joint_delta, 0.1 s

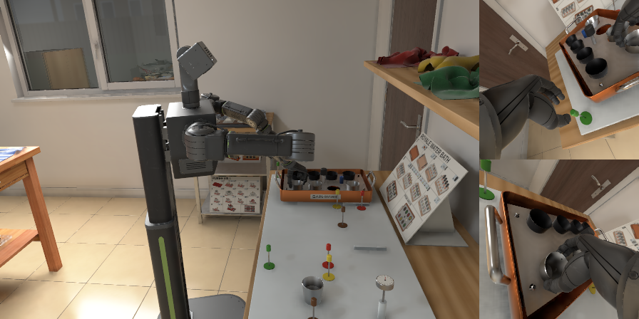R joints 87 16 -111 109 41 -65 87, 460 56 67, 0 -2 -100, 92 40 -1, 50, tips 13 7 105, 20 70 105, 5 70 105, -8 36 47, -18 35 42. L joints 75 82 -88 134 49 -59 57, 432 277 129, -1 0 -100, -99 11 1, 27, tips 13 -20 104, 20 -60 105, 5 -59 105, -8 -34 56, -18 -33 50. Torso joints 749. Base. Camera 61 -1298 709, 11 93 -35, 99 -14 -6

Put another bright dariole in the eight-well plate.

R498500499499496501501503t500498500i500501500m500502500r500499500l500500500 L500500500500500500500499t500501500i500500500m500500500r501500500l500500500 B500500500
